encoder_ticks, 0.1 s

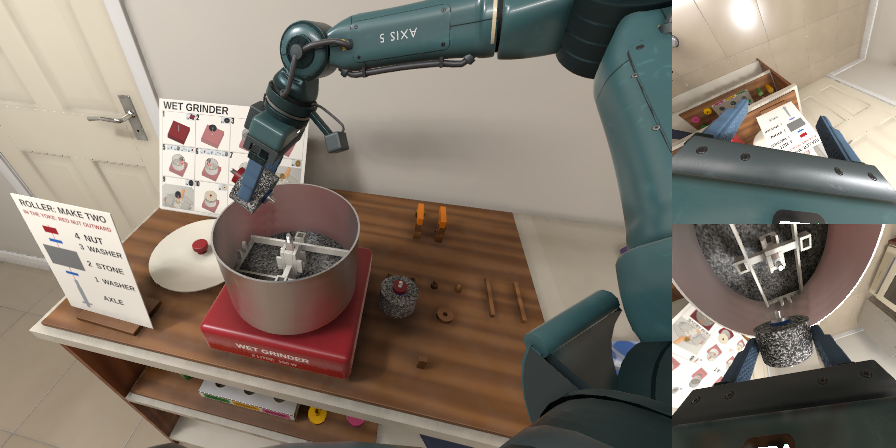R joints 119 37 -121 91 -56 53 -7, 541 -124 1146, 19 41 -89, -74 65 14, 73. L joints 128 78 -103 126 87 -93 -25, 408 342 1216, 43 11 -90, 85 30 44, 96. Torso joints 495. Base. Camera 105 -38 1431, 67 -34 -66, -46 -89 0
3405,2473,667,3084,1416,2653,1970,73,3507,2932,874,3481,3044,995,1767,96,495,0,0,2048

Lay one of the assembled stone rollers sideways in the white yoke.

3415,2342,646,3002,1423,2799,1994,63,3507,2934,875,3482,3044,995,1766,96,495,0,0,2048
